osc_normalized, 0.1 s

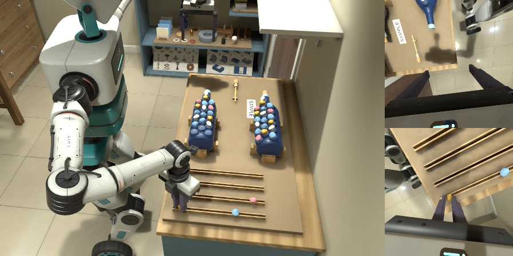R 353 -377 55, 0 0 -100, 76 -66 0, 18. L 431 383 253, 0 0 -100, -99 12 0, 128. Base. Camera 385 -976 988, 1 72 -69, 100 -1 0

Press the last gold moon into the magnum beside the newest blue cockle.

[0.000, 0.000, 0.050, 0.000, 0.000, 0.000, 1.00, 0.000, 0.000, 0.000, 0.000, 0.000, 0.000, -1.00, 0.000, 0.000, 0.000]
